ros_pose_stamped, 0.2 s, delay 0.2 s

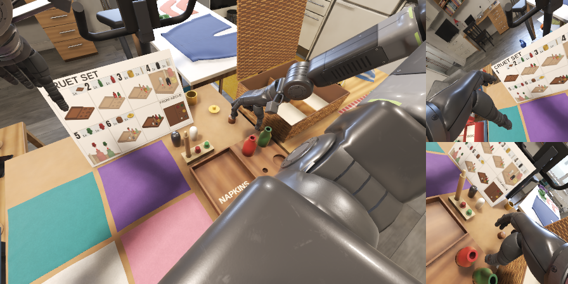R 281 -463 144, 0 1 -100, 99 13 0, 74, tips 15 2 124, 24 91 126, 6 91 125, -10 40 66, -21 39 60. L 532 -53 344, -1 0 -100, -100 0 1, 96, tips 15 12 123, 21 -106 124, 4 -106 125, -13 -107 122, -28 -104 102. Base. Head -46 52. Camera 66 -57 609, 40 -44 -80, -72 -70 3
right_pose: {position: {x: 0.2806, y: -0.4634, z: 0.1437}, orientation: {x: -0.658, y: -0.753, z: -0.002, w: 0.002}}
right_gripper: {position: 0.0739}
right_thumb: {thumb_x: 0.0148, thumb_y: 0.0024, thumb_z: 0.1244}
right_index: {index_x: 0.0238, index_y: 0.0912, index_z: 0.1255}
right_middle: {middle_x: 0.0060, middle_y: 0.0914, middle_z: 0.1253}
right_ring: {ring_x: -0.0097, ring_y: 0.0402, ring_z: 0.0663}
right_little: {little_x: -0.0213, little_y: 0.0387, little_z: 0.0598}
left_pose: {position: {x: 0.5325, y: -0.0534, z: 0.3438}, orientation: {x: 0.707, y: -0.707, z: -0.003, w: 0.001}}
left_gripper: {position: 0.0960}
left_thumb: {thumb_x: 0.0151, thumb_y: 0.0120, thumb_z: 0.1231}
left_index: {index_x: 0.0211, index_y: -0.1057, index_z: 0.1242}
left_middle: {middle_x: 0.0040, middle_y: -0.1062, middle_z: 0.1253}
left_ring: {ring_x: -0.0125, ring_y: -0.1069, ring_z: 0.1216}
left_little: {little_x: -0.0281, little_y: -0.1044, little_z: 0.1022}
base: {forward: 0.0000, left: 0.0000, turn_left: 0.000}
head: {pan: -0.801, tilt: 0.899}

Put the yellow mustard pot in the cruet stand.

right_pose: {position: {x: 0.3399, y: -0.4891, z: 0.1425}, orientation: {x: -0.743, y: -0.669, z: 0.000, w: -0.001}}
right_gripper: {position: 0.0737}
right_thumb: {thumb_x: 0.0149, thumb_y: 0.0023, thumb_z: 0.1244}
right_index: {index_x: 0.0238, index_y: 0.0914, index_z: 0.1255}
right_middle: {middle_x: 0.0060, middle_y: 0.0916, middle_z: 0.1253}
right_little: {little_x: -0.0211, little_y: 0.0387, little_z: 0.0598}
left_pose: {position: {x: 0.5317, y: -0.0526, z: 0.3443}, orientation: {x: 0.707, y: -0.707, z: -0.003, w: 0.001}}
base: {forward: -0.0002, left: 0.0001, turn_left: 0.001}
